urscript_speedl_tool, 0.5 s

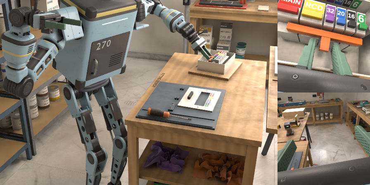R -249 345 1313, 94 7 -33, -32 -15 -93, 110. L 416 752 2095, 63 69 -36, -49 -1 -87, 30. Base. Camera 1678, 0 43 90, 100 1 0

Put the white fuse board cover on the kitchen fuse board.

speedl(in_tool([0.000, 0.000, 0.000, 0.00, 0.00, 0.00]), a=5) # right
rq_move(0) # right
speedl(in_tool([0.085, 0.034, -0.053, 0.02, 0.02, -0.01]), a=5) # left
rq_move(186) # left
set_base([0.000, 0.000, 0.000])
